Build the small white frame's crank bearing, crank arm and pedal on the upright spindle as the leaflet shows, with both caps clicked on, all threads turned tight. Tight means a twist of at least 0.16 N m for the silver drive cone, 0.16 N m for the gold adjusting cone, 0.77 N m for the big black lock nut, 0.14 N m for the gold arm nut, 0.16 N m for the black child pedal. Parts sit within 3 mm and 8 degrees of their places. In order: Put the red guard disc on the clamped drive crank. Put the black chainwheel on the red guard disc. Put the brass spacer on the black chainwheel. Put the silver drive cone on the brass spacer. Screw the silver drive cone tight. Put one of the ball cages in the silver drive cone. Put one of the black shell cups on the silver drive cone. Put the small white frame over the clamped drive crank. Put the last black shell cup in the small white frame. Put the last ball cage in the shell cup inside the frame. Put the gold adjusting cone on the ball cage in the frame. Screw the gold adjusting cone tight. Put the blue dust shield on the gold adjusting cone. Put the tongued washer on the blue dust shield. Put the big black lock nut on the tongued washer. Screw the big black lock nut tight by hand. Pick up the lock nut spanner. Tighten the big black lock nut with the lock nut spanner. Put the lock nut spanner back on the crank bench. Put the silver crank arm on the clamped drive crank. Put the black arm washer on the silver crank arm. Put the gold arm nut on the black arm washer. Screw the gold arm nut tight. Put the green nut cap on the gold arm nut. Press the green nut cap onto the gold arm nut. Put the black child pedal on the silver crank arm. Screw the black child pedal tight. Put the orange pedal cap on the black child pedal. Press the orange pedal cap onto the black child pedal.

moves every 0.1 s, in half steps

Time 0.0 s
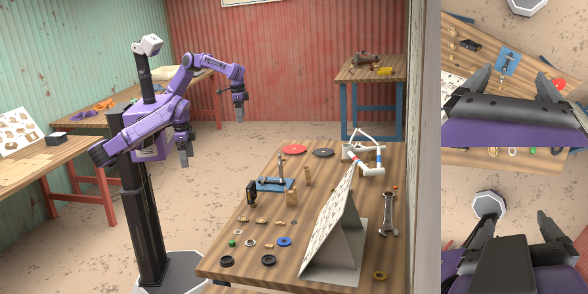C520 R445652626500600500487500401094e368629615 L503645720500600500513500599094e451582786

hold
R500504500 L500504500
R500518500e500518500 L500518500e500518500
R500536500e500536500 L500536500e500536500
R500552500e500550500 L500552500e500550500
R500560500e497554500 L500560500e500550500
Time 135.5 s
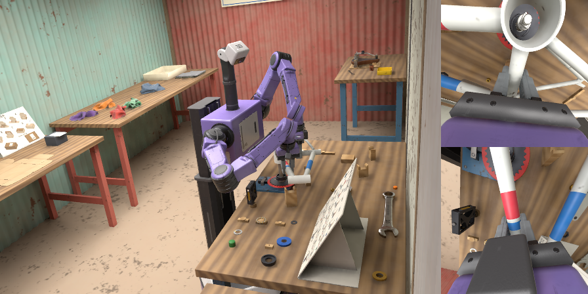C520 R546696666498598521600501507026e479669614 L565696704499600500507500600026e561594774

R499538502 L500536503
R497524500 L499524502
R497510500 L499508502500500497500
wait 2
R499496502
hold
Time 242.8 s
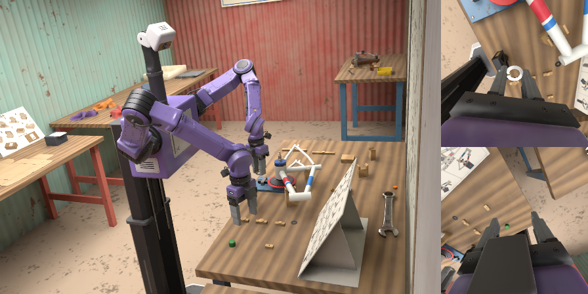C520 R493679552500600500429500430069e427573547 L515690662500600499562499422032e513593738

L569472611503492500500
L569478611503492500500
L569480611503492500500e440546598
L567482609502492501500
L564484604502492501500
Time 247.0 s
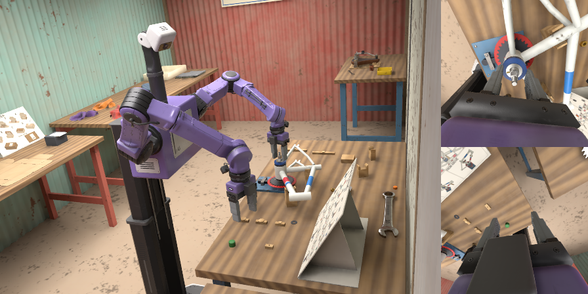C520 R493674552500600500429500430069e424571548 L543693705501600500570500428046e495609768

R497434500 L506424489501480498500
R500450500 L516446479504460498500
R500474500 L527478465508434496500
L535502454512414494500e559426419
L537516448514402495500e567432400
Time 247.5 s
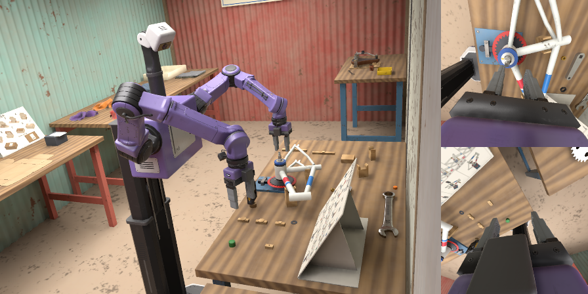C520 R493664552500600499429500430069e420568550 L547683700502600505591500459040e500599761

R501500498e498506493 L535518444515398497500e563444387
R500500500e498506493 L534520446516398499500e558458381
Re498504496 L533518447514398501500e551472380
L531518446513398503500e545488386
L531518446514398505500e537504392
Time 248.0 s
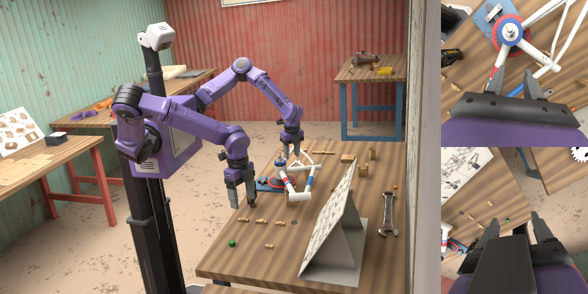C520 R493664552500600499429500430069e420568549 L555687687493598517592500539040e513590734

L531520443511398509500e532518399
L531518440510398510500e528530408
L531518440507400510500e525540421
L529518439506400512500e521548433
L532520439503398512500e519556442
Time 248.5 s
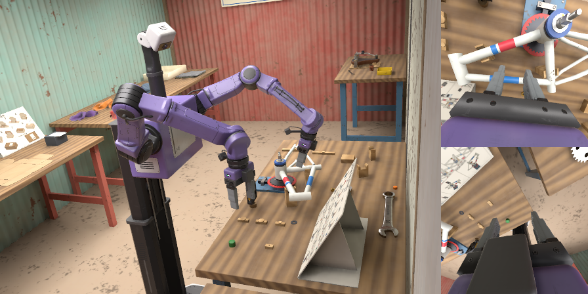C520 R493664552500600500429500430069e420568549 L562692673472595510534500594040e520598713

L533518437502398514500e515560454
L533518437499402514500
L532516439496408512500
L526512452496428509500
L519508469495450506500
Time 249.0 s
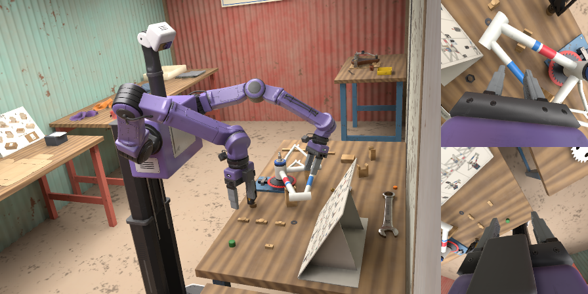C520 R493664552500600500429500430069e420568549 L569696659463592485460499592040e522610704

L510504487498474503500
L505502496
hold
hold
hold
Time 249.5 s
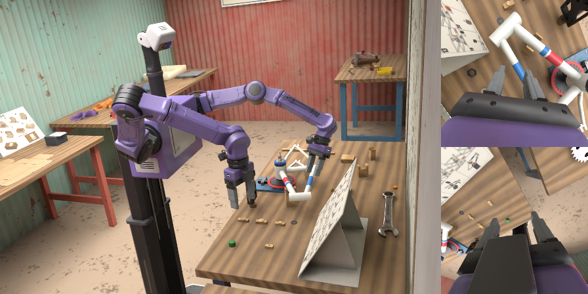C520 R493664552500600500429500430069e420568549 L570696657464591479450500587040e523612703

B504500500
B515500500
B526500500
B528500500
R511506496502500501500 B518500500
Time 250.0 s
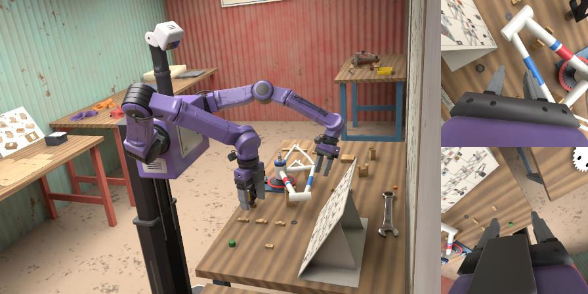C520 R503664548500600500429500430069e428568546 L580697653463591480450500587040e531611700

hold
hold
hold
hold
hold
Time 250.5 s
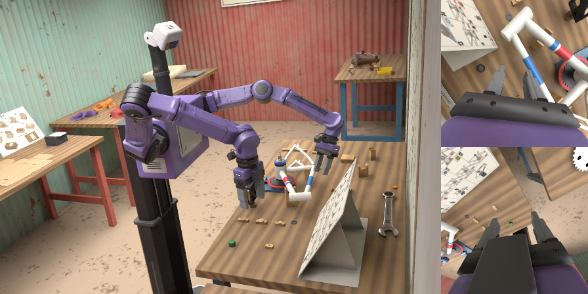C520 R501663549501600500429500430069e429568545 L578695654464591479450500587040e532611700

hold
R508504496
hold
hold
hold
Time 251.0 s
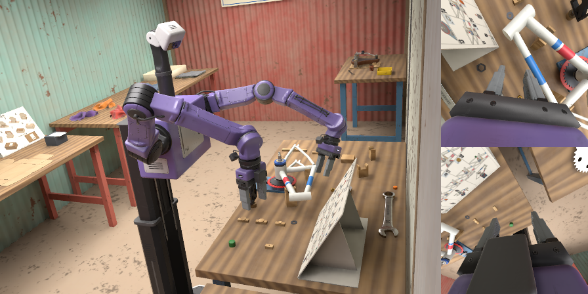C520 R502664548500600500429500430069e429568545 L580696653464591479450500587040e532612700

hold
L509510492499490502500
L511516483498476503500
L516528469496454505500
L524538458495436506500
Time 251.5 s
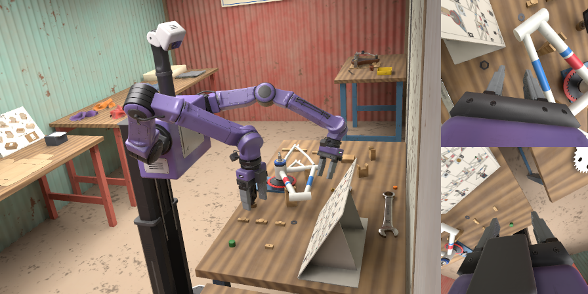C520 R503664548500600500429500430069e429568545 L582699651465590473439500579040e532614699

L532548449491424508500
L538552444490418507500
L543554444488414506500
L543552447488414503500
L542550449487416500500
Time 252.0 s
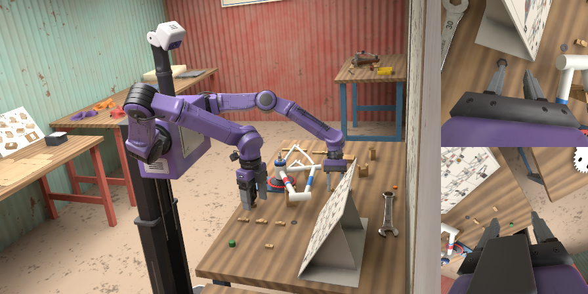C520 R503664548500600500429500430069e429568545 L591712637489585448402499520040e532622697

L539546452488420499500
L531538463491438498500
L521526476494456498500
L511514489497476498500
L505504496498490499500
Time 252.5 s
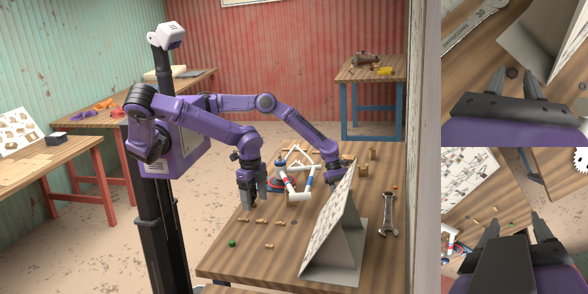C520 R503664548500600500429500430069e429568545 L596718631510582444402500482040e532624695

hold
hold
hold
L500506497
L501512496
L500524493
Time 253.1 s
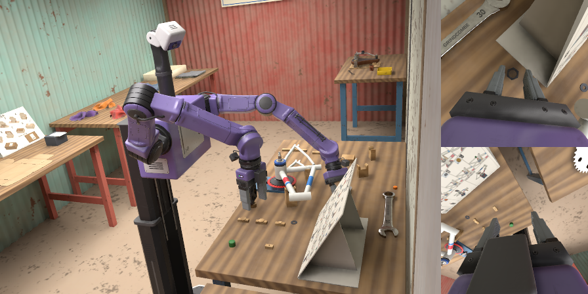C520 R503664548500600500429500430069e429568545 L597719630511582444402500481040e532625695

L502534491
L501540488
L501540488
L500532490
L502522494
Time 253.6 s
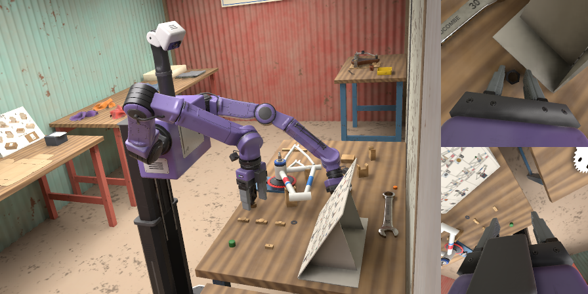C520 R503664548500600500429500430069e429568545 L597728628510582444402499481040e529635691

hold
hold
hold
L500500500500500500460
hold
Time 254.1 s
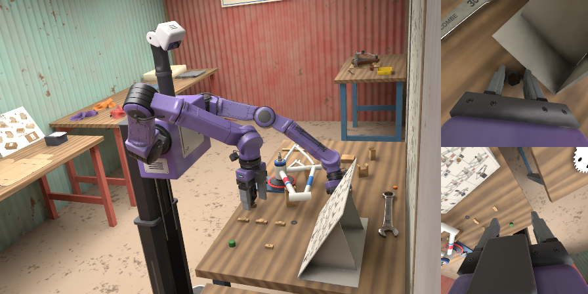C520 R503664548500600500429500430069e429568545 L597729627511582444402500481040e529637690

hold
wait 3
L500488500
L499472504500502500500
L489452521500510500500
L472440547500518500500
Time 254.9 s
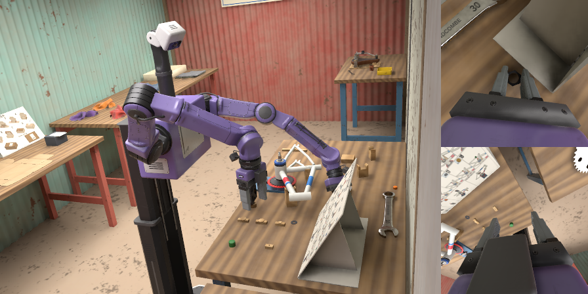C520 R503664548500600500429500430069e429568545 L597726628510582444402500482029e530632692

L452432576500530500500
L436428600500540500500
L427428613499548502500e497416616
L423428617500550503500
L423430617500550503500
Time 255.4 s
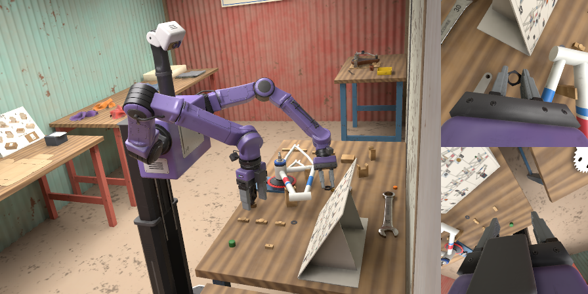C520 R503664548500600500429500430069e429568545 L583709650494582443401501512029e532610715

L425428619500550503500
L425430619500550503500
L426430620500550503500
L427432618500548503500
L429436617502548501500
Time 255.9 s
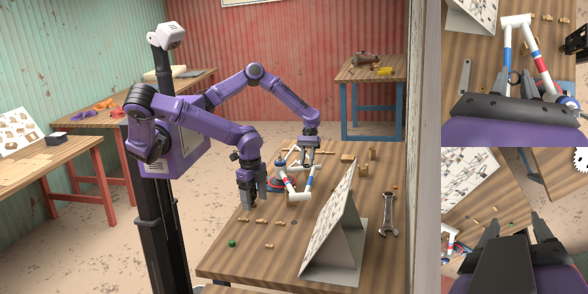C520 R503664548500600500429500430069e429568545 L566692678473582449413501548029e522596736

L431444613502546501500e446472574
L433450610502544501500
L438458604500540503500
L444464596500536503500
L456474574500528503500
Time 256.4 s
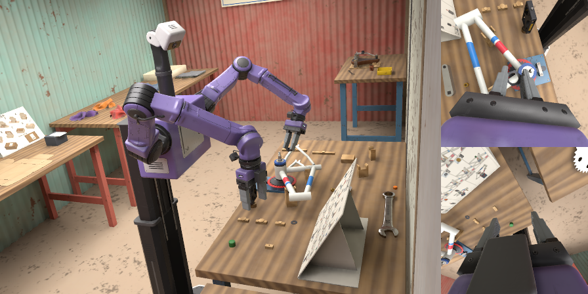C520 R503664548500600500429500430069e429568545 L552681702458582461433501574029e510591752

L471482551502520501500
L485492526
hold
hold
L499500502
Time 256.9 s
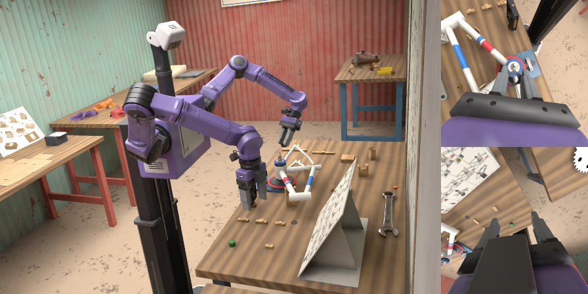C520 R503664548500600500429500430069e429568545 L548679709455582465439500579029e507590755

hold
hold
L484506488
L470512477e492502507
L462518474e494504508
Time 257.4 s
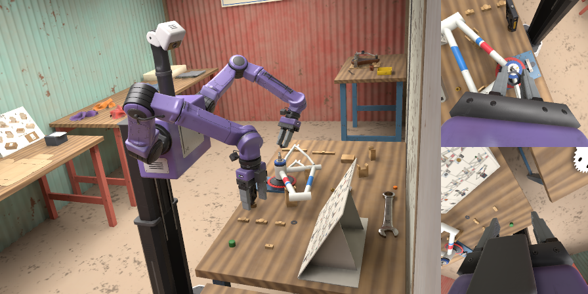C520 R503664548500600500429500430069e429568545 L546680708454582465439500580029e506590755

L467522477e497506508
L478528486e504508501
L488532493e511514499
L497536498e511516499
L500536500500500500500e514520498
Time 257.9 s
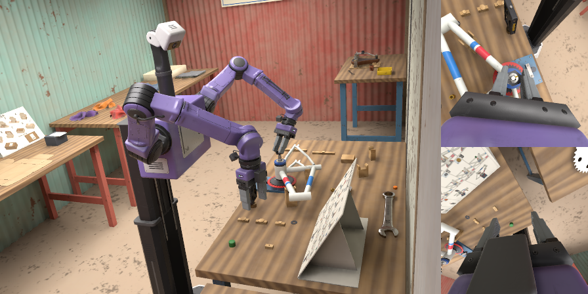C520 R503664548500600500429500430069e429568545 L540686704454582465440500580029e507592756

L500534500e511518499
L500530500e512516497
L500524500e510512497
L500518500e507510498
L500512500
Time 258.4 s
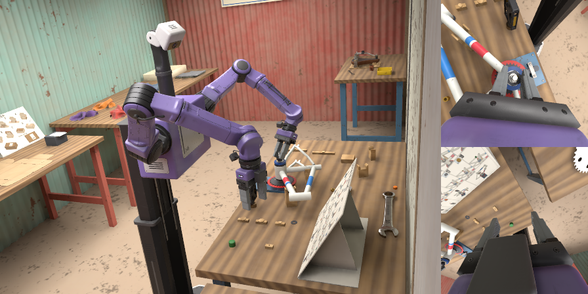C520 R503664548500600500429500430069e429568545 L540693704454582465440500580029e509595755

hold
L500502500
hold
hold
L499502502500510500500
L499502502500520500500
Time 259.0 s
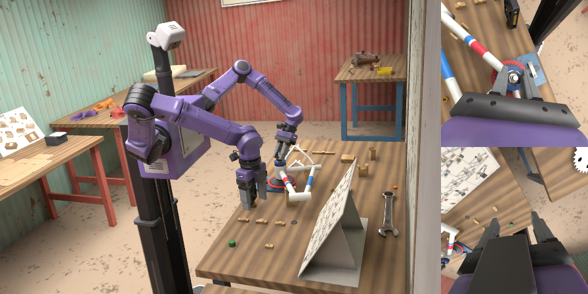C520 R503664548500600500429500430069e429568545 L540694704454582466440500580029e510596755

L498502503500540500500
L496502505500554500500
L496502505500566500500
L498502506500570500500e534502456
L498502506500574500500
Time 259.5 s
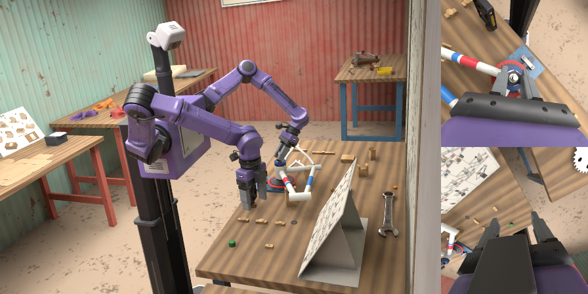C520 R503664548500600500429500430069e429568545 L540694705444582487478500598029e517595746

L500502507500574500500
L500502507500572500500
L501502506500566500500e516496467
L501502506500552500500
L500502503500536500500
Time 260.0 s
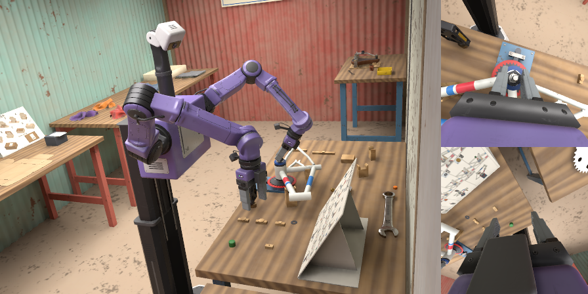C520 R502664548500600500429500430069e429568545 L540694706445582516528500596029e521595737

L499500502500520500500
hold
hold
hold
L500502500500500500515
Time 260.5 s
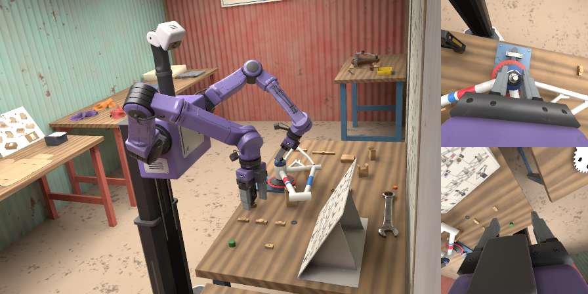C520 R503664548500600500429500430069e429568545 L540694706447582522539500592029e522594736

hold
hold
hold
L500500500500498500500
L500500500500486497500
L500500500498470493500
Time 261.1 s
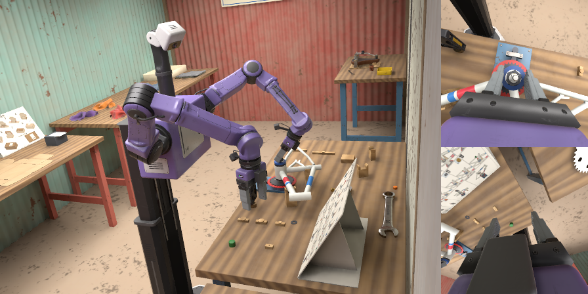C520 R503664548500600500429500430069e429568545 L540695706447582521536500593044e522594736

L500500500497440488500e473500552
L500500500498414483500
L502502501500396480500e444496580
L503502500503390480500
L504502498507388480500e433480565
